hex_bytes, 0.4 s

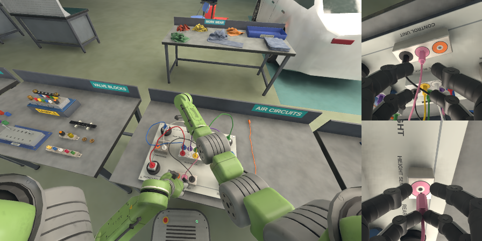R 85 710 502, 28 96 -1, 13 -3 99, 19, tips 19 -18 147, 18 17 147, -18 9 146, -18 -8 145. L -10 640 161, 25 89 37, -83 0 55, 19, tips 18 18 147, 18 -17 146, -18 -18 147, -18 18 147. Base. Camera 816, 0 78 63, 100 0 0

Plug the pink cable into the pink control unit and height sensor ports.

8157F282E800800800D878008008008008008008008008008008008007FF7FB805800800800DA3800800800800800800800800800800800800800800800
